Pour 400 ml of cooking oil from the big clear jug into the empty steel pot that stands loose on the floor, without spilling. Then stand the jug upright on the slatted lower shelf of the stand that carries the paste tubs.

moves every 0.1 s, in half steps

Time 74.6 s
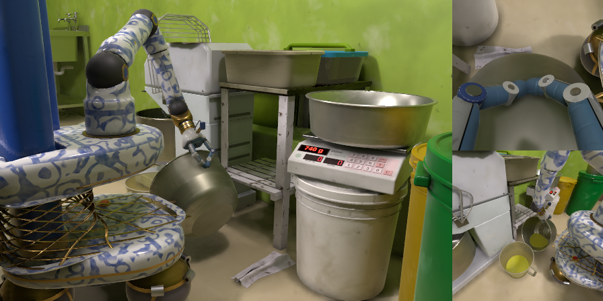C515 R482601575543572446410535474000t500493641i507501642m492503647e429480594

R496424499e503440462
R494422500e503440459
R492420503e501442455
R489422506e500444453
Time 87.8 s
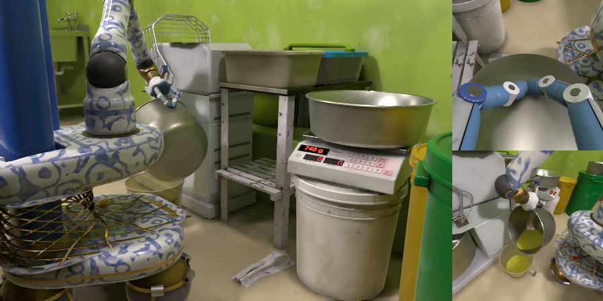C515 R449555607550559436414539469000t500493641i506502642m491504647e411465585

hold
hold
hold
R497490503
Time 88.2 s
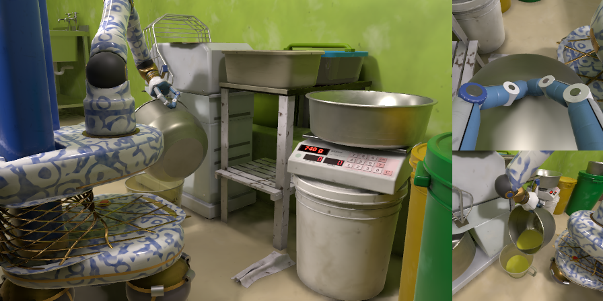C515 R449555607550559436414539469000t500493641i506502642m491504647e411465585

R495488506500500500500
R492486509499500499500
R490486510499500499500
R493486510
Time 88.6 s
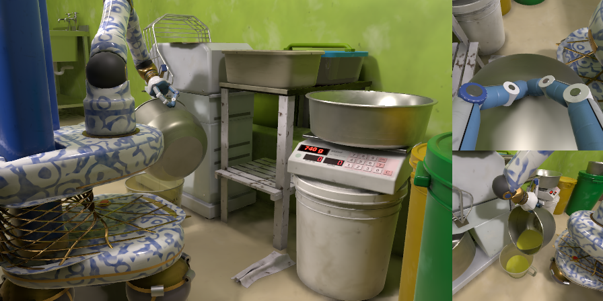C515 R448554609551557435414540468000t500493641i506502642m491504647e410466586

R495488506500500500500
R496490504
hold
hold
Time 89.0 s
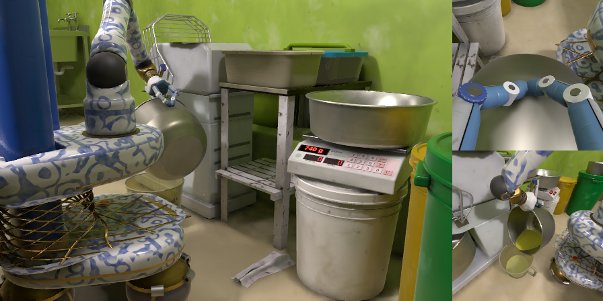C515 R447553609551556435414540468000t500494641i506502642m491504648e410467587

R499490501501500499500
hold
hold
hold
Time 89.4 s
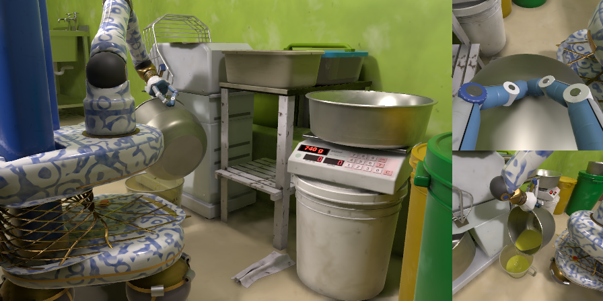C515 R447553609551556435415541468000t500494641i506502642m491504648e410467587

hold
hold
hold
hold
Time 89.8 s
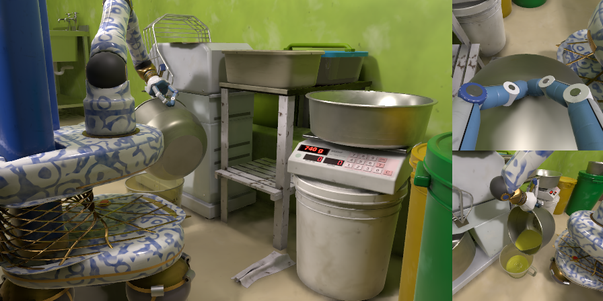C515 R447553609551556435415541468000t500494641i506502642m491504648e410467587

R497490503500500500500
R496490504
R495488506499500499500
R493488507
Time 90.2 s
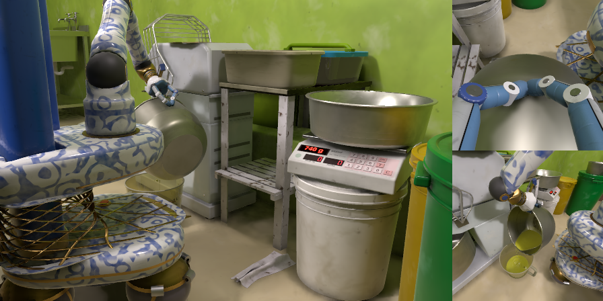C515 R447553610552555434415541467000t500494641i506502642m491504648e409468588

R495488509499500499500
hold
R497490503
hold
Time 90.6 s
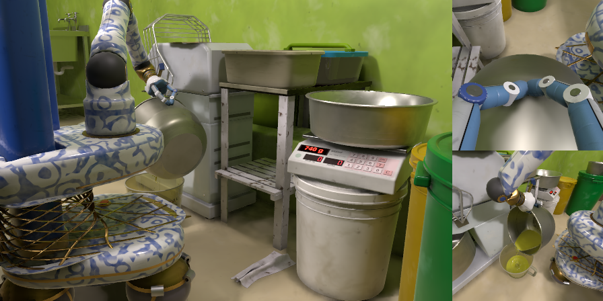C515 R446552611552553433415541466000t500494641i506502642m491504648e409469588

hold
hold
hold
hold
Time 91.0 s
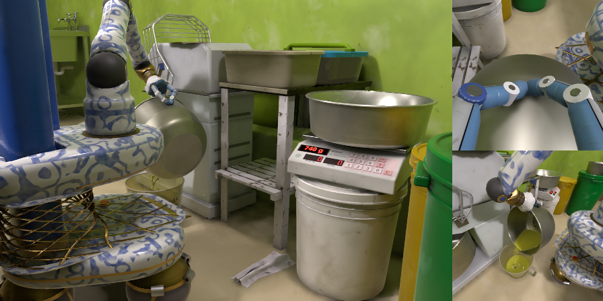C515 R446552611552553433415541466000t500494641i506502642m491504648e409469588

hold
hold
hold
R497490503
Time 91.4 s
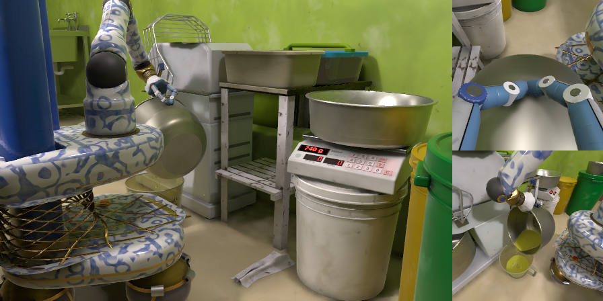C515 R446552611552553433415541466000t500494641i506502642m491504648e409469588

R496490504500500500500
R495488506499500499500
R493488507499500499500
R495488506499500499500
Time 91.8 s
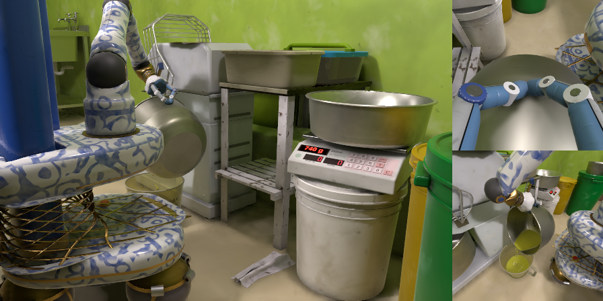C515 R446552612553552433416541466000t500494641i506502642m491504648e409470589

R495490506
R497490503500500500500
hold
R499492501
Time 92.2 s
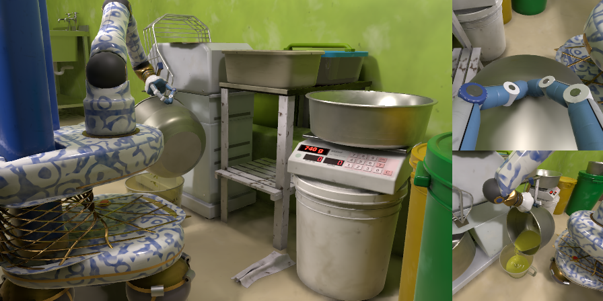C515 R445551612553551432416541466000t500494641i506502642m491504648e408471589

hold
hold
hold
hold
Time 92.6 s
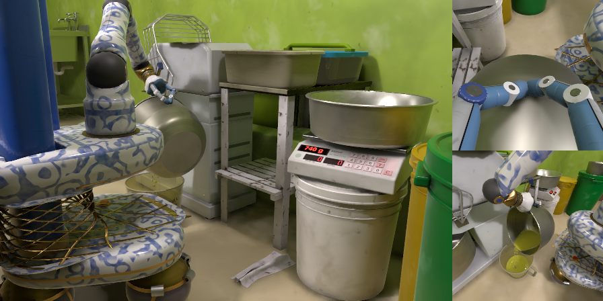C515 R445552613553551432416541466000t500494641i506502642m491504648e408471590

hold
hold
R507496490506500503500
R514502480509500505500
